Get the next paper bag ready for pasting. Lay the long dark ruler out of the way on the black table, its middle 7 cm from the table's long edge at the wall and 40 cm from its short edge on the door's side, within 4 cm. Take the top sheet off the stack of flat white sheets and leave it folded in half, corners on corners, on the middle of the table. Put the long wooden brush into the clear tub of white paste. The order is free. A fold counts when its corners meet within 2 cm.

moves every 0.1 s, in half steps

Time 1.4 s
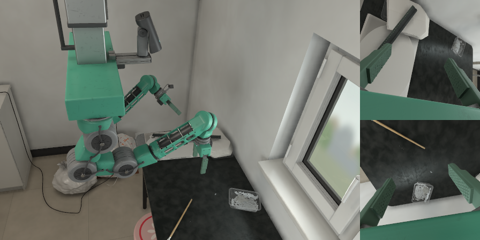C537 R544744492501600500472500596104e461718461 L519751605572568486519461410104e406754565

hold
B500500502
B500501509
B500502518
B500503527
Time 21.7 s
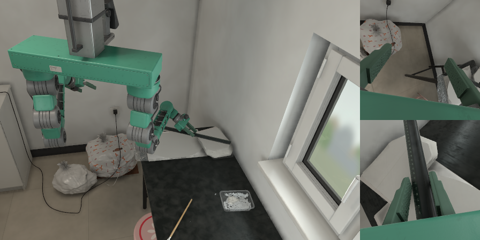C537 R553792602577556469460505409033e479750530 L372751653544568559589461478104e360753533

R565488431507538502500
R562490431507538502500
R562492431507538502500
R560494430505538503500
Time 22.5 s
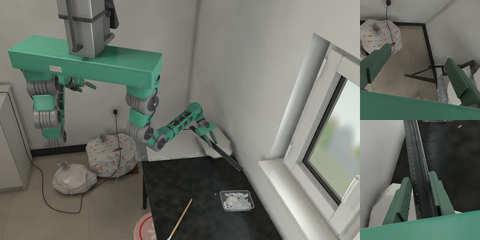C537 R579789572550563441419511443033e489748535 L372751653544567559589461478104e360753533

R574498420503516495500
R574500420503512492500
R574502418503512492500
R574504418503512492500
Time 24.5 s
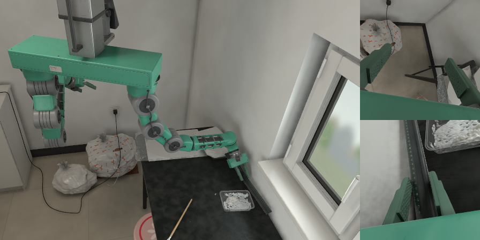C537 R621808526542562434409524465033e510746533 L372751653544568559590461478104e360753533

R502532496499500501500
R502530490497500505500
R502528485497500508500
R503522479497502508500
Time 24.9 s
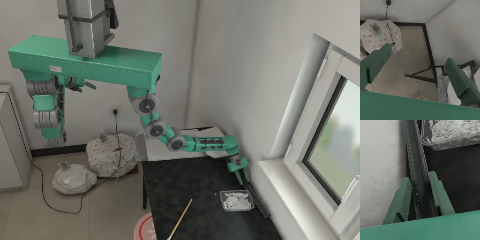C537 R622814524539562432408520465033e513744534 L372751653544568559590461478104e360753533

R501520477498502510500
R500518482497500508500
R501516489498500507500
R500510494
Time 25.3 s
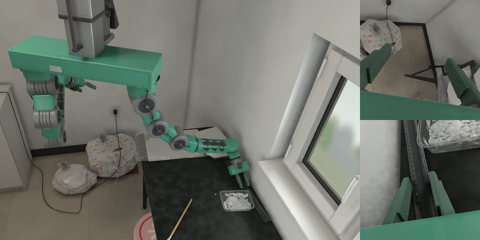C537 R622818520535563431407514466033e517743534 L372751653544568559590461478104e360753533

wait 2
R500500500
hold
R500498500500500500521
hold
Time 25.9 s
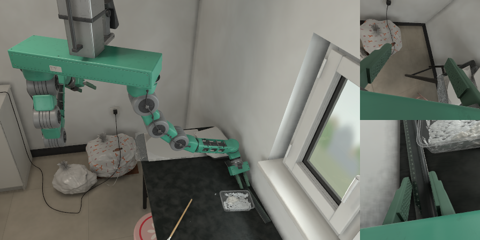C537 R622818520535563431407514466033e517742534 L372751653544568559590461478104e360753533

R500496500
hold
R500484500
R497466503
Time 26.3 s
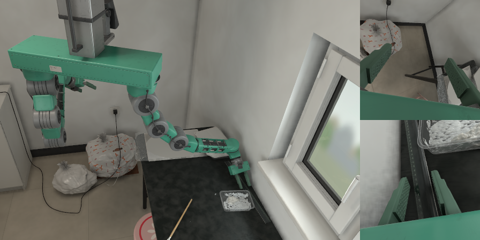C537 R622817520535563431407514466045e517743534 L372751653544568559590461478104e360753533

R484446515
R466434534
R446428548
R438430556
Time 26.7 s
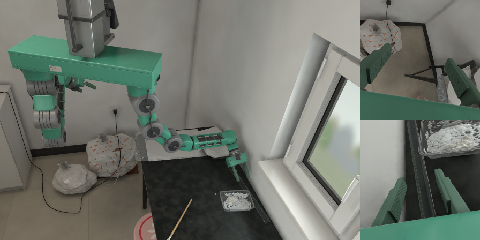C537 R615804526535564431407514465054e508746533 L372751653544568559590461478104e360753533

R433440560497496500500
R432456561497488500500
R429476564496478501497
R426490567494468500500
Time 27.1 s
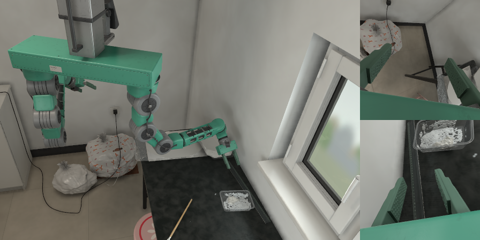C537 R601794539541563434411514457054e495749531 L372751653544568559590461478104e360753533

R424500568494462500495
R423506570494460500500
R422508572494460500500
R422510575494460500500
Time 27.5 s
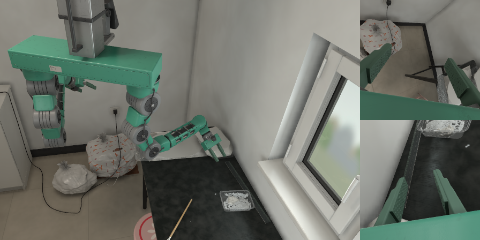C537 R587794552557560444424512436049e480752523 L372751653544568559590461478104e360753533

R422510575496460501496
R421512574496460501500
R420510575494460500500
R418512576494460500500
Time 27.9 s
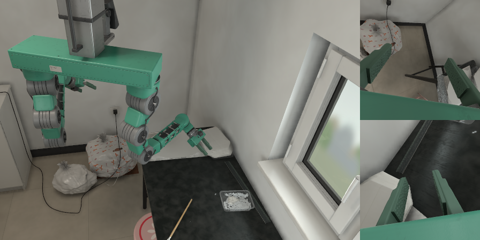C537 R571796567571559460445510417045e472752513 L372751653544568559590461478104e360753533

R419510578494460500497
R418512579496460501500
R417512578496460501500
R417512578496460501500
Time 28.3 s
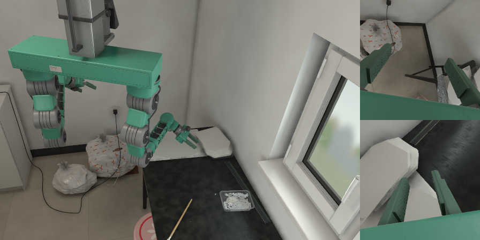C537 R551798585580557482474506403042e472751507 L372751653544568559590461478104e360753533

R415512579494460500496
R415512579496460501500
R417512575496460501500
R420510572496462501500
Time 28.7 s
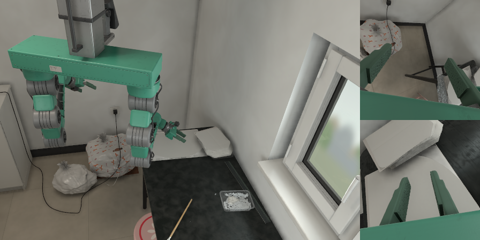C537 R533800601582557504503502400038e474751505 L372751653544568559590461478104e360753533

R432510561496468501497
R448508550497476500500
R467506529500486500500
hold
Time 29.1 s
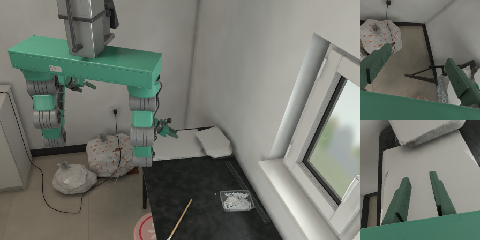C537 R522801611581557517520500402035e476752507 L372751653544568559590461478104e360753533

hold
hold
R501500501
B500501500
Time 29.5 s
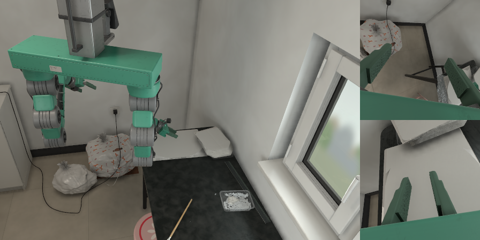C537 R522801612580557517521500402035e476752507 L372751653544568559590461478104e360753533

B497507500
B491518499
B485531498
B481542498
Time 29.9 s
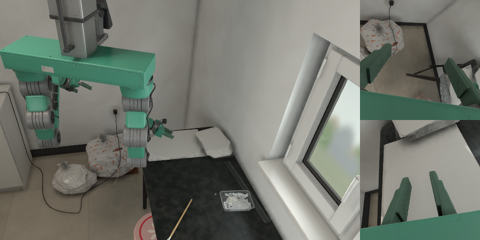C537 R513801608580557517520500402035e469752505 L363751650544568559589461478104e353753531

R493502498 B477551498
B475555498
B475554498
B477550498
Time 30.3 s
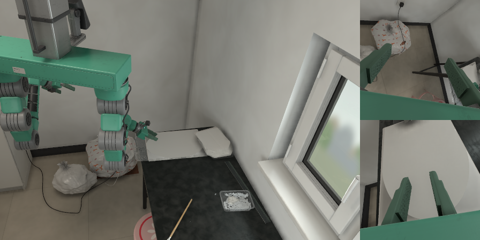C537 R490801602580557517520500402035e444752498 L341751644544568559589461477104e328753525

B481543498
B485534498
B490522499
B496509500
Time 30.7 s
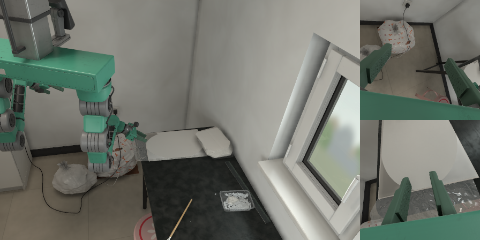C537 R474802597580557516519500402035e428752494 L325751640545568559589461477104e312753521

hold
hold
hold
hold
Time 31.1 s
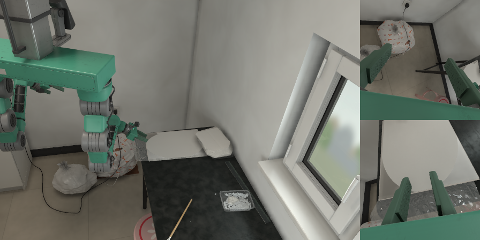C537 R474801597580557516520500402035e428752494 L325751640545568559589461477104e312753521

hold
hold
R508520503
R515542505
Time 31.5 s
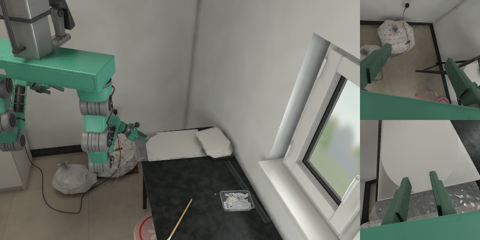C537 R475804598580557516519500402035e427752494 L325751640545568559589461477104e312753521

R518552505
R519548507500498500500
R514538504
R507524502
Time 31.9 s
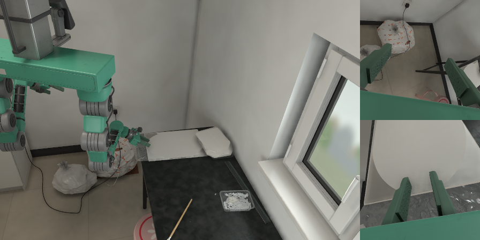C537 R479813599580557517520500402035e427753497 L325751640545568559589461477104e312753521

R501516501
R500512500
R500508500
hold
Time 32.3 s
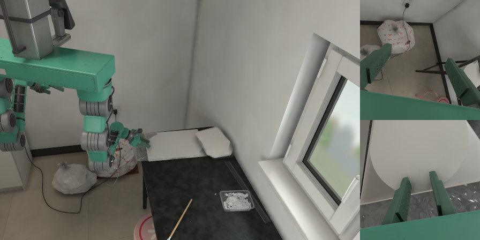C537 R479815599580557517520500402035e427753497 L325751640545568559589461477104e312753521

hold
R501502499500500500490
R503502500500500500490
R503504500499500501490
R504504499
R504504499
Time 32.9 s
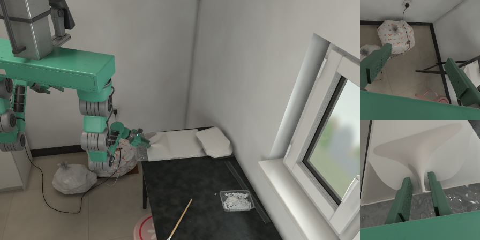C537 R480815599580557517520500402026e427753498 L325751641545567559589461477104e312753521

R504504499500500500490
R503504500500500500490
R503504500500500500490
R501504499500500500492
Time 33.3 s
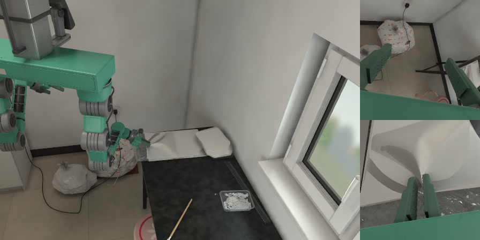C537 R480816600580557517520500402008e427753498 L325751641545567559589461477104e312753521

R501506499500500500494
hold
R499504499
R499504499500500500495
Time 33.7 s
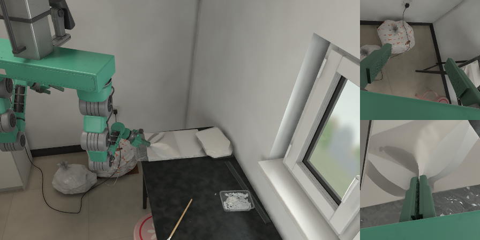C537 R480816599580557517520500402002e427753498 L325751640545567559589461477104e312753521

R499502499
R496492498
R495480497
R489464497
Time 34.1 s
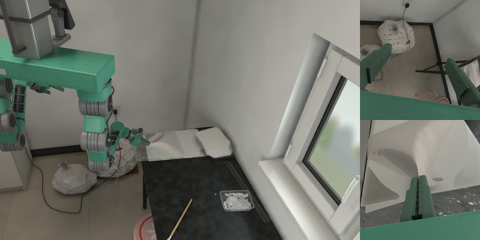C537 R480814599580557517520500402001e427753497 L325751640545568559589461477104e312753521

R482454498
R480452499
R483460496
R490476498
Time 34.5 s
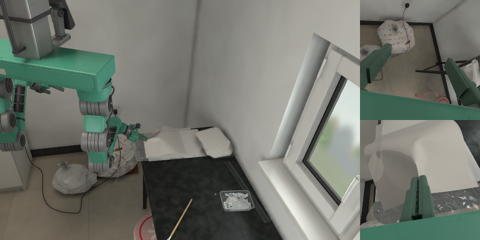C537 R476805598580557517521500402001e427752494 L325751640545568559589461477104e312753521

hold
hold
R500498500
hold
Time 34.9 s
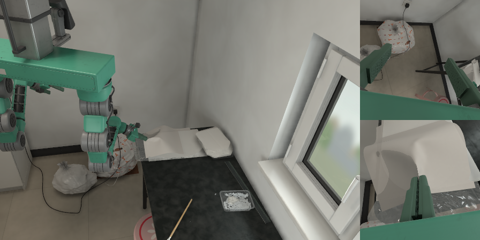C537 R476804598580557517520500402001e427752494 L325751640545568559589461477104e312753521

R500500500
hold
hold
hold
R503494497500508503500
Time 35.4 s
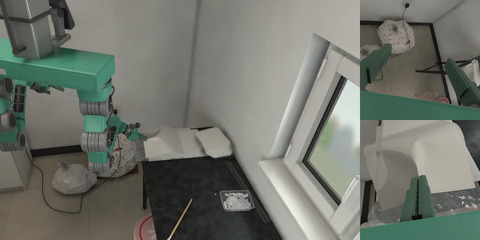C537 R476804598580557517520500402001e427752494 L325751640545568559589461477104e312753521

R505486493503516506500
R509476492504524510500
R509474486504530513500
R511470485505534512500
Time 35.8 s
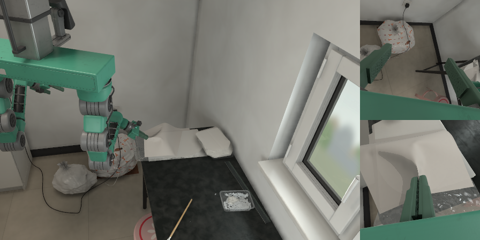C537 R477800597579561508508503400001e427752498 L325751640545568559589461477104e312753521

R511470485505536512500
R511468485504536513500
R511468485505536514500
R511468485505536514500
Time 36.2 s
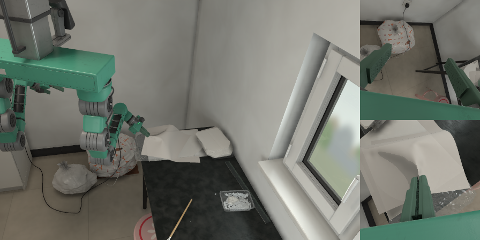C537 R479794594573568491482506402001e427751506 L325751640545567559589461477104e312753521

R509468486505538514500
R508466488505538512500
R508468488505536512500
R509470486505536514500
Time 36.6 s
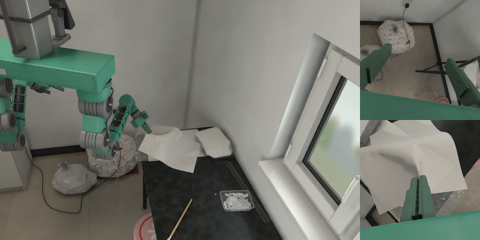C537 R481787591561575476456507410001e428749514 L325751641545567559589461477104e312753521

R511470488505536514500
R510468491504536513500
R509466489504536513500
R509468489506536513500e516448526 Le500502500
